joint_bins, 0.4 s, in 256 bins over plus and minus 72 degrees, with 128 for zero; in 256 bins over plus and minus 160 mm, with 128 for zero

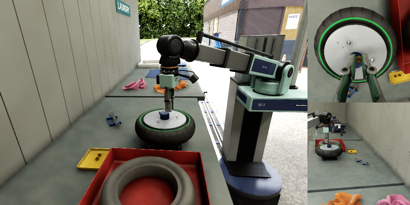R joints 52 104 142 142 0 -103 -124, 496 -571 165, 1 0 -100, 95 -31 1, 12. Torso joints 528. Base. Camera 1134 -547 429, -93 -13 -36, -12 99 -3

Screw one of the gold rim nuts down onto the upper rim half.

128 126 121 121 128 130 125 0 128 128 128 128
